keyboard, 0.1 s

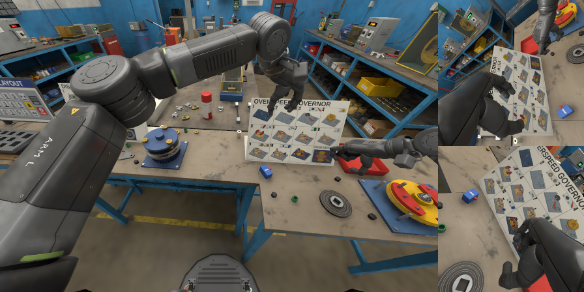R 444 426 321, 0 100 0, -50 0 87, 26, tips 16 18 106, 16 75 108, 6 43 74, -10 40 66, -22 39 59. L 194 247 410, -3 99 14, -94 2 -33, 51, tips 15 -14 125, 23 -80 126, 6 -80 126, -10 -40 66, -21 -39 60. Base. Head 0 45. Camera 576, 0 71 71, 100 0 0

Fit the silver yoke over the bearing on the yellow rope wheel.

R> d1 L> d1 x1 B 13 27 1.4
